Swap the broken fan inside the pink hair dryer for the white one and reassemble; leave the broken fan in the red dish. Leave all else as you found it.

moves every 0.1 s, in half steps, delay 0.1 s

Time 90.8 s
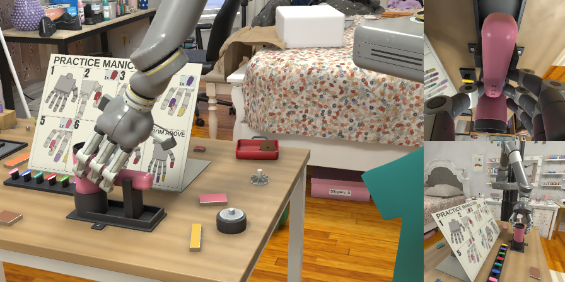C521 R441618516453586519466502406030t500473676i530530679m500526678r470537681e524477528

R499502499t500443499i500582477m500555499r500576477
Rt500459494i500553476m500538494r500543482
Rt500478494m500519495r500516490
Rt500489496i500510492m500508497r500511491
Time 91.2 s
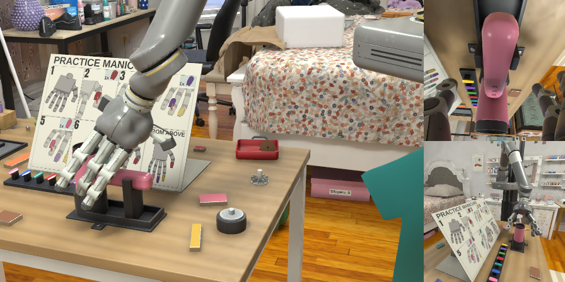C521 R440618516454587519466502406147t500415679i530618663m500585680r470616664e524477528

Rt500494497i500505496
R500496500t500504498m500493499r500507494
R500488500t500510499m500488500
R500472500t500511500m500489500
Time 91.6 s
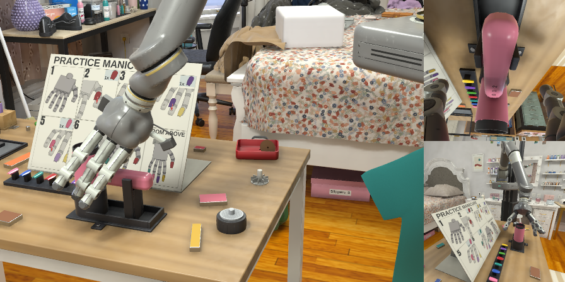C521 R440617516454587519466502406150t500412676i530625657m500585678r470624657e524477528

R500454500t500510500m500489500
R503438500t500508500m500489500
R507426502t500507500m500489500
R516428502496504498500t500506499m500489499
